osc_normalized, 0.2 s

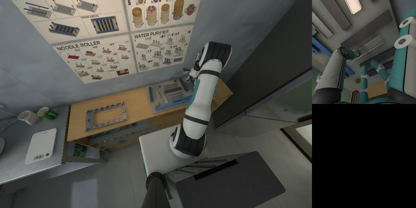R 573 -368 884, 0 0 -100, 5 -100 0, 38, tips 0 -27 147, 112 -37 130, 16 22 147, -16 22 146, -113 -37 129. Base. Camera 7 165 1631, 49 -15 -86, -30 -96 0

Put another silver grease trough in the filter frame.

[0.000, -0.005, -0.140, 0.000, 0.000, 0.000, 0.52, 0.000, 0.000, 0.000, 0.000, 0.000, 0.000, 0.000, 0.000, 0.000, 0.000, 0.000, 0.000, 0.000, 0.000, 0.000, 0.000, 0.000, 0.000]
